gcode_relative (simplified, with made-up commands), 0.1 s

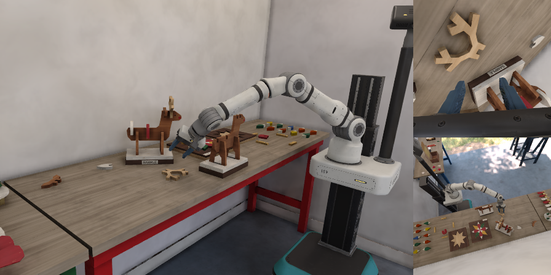R 689 -481 98, 4 -68 -73, 69 -51 51, 55. Base. Camera 1565 370 490, -75 -61 -26, -64 77 5

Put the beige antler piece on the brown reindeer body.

G91 G1 X2.2 Y-1.3 Z-2.6 A-0.7 B2.1 C3.0 S55.1
